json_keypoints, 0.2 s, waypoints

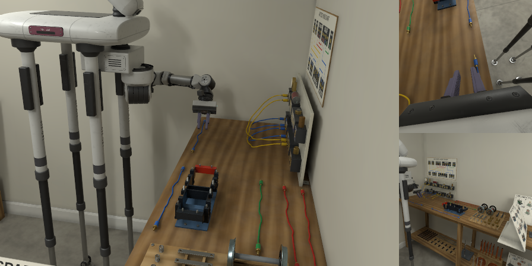R 506 123 105, 4 -64 -77, -100 -6 0, 25. Base. Camera 740 -1475 717, -14 92 -37, 98 17 4
{"arm": {"points": [501.0, 199.6, 196.6, 528.2, 124.1, 104.6, 483.2, 121.4, 104.6]}, "base": [0.0, 0.0, 0.000]}

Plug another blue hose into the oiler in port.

{"arm": {"points": [484.0, 196.6, 176.6, 501.1, 118.2, 84.6, 456.1, 121.4, 84.6]}, "base": [0.2, 0.0, 0.000]}
